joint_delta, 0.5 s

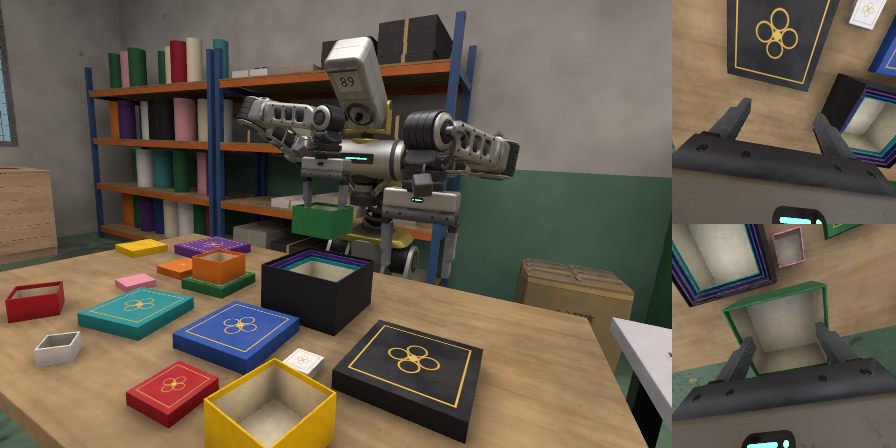R joints 111 4 -99 87 -69 84 -98, 395 57 980, 0 0 -100, -1 -100 0, 84. L joints 92 43 -86 62 89 -96 20, 560 331 938, 0 0 -100, 1 -100 0, 88. Torso joints 353. Base. Camera 1082 462 1097, -87 -46 -19, -48 87 5

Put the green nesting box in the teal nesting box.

R479351514315501521469504
